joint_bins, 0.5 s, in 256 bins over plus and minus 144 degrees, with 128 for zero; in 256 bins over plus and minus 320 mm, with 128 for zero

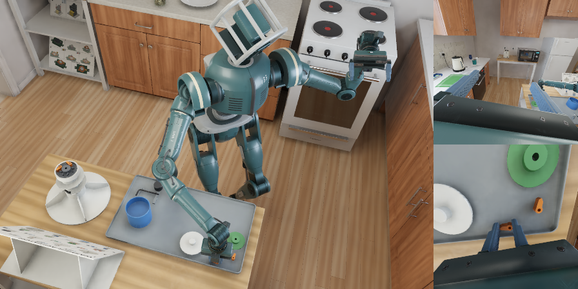R joints 61 41 -73 63 -108 78 -124, 546 -335 21, -1 0 -100, 58 82 -1, 26. L joints 40 57 33 121 -80 82 -6, 376 329 578, 78 -62 -7, -62 -76 -17, 110. Torso joints 397. Base. Camera 1063 -642 1394, -58 31 -76, 43 90 4

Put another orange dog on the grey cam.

128 137 130 140 130 132 139 47 128 128 128 128 128 128 128 255 128 128 128 128
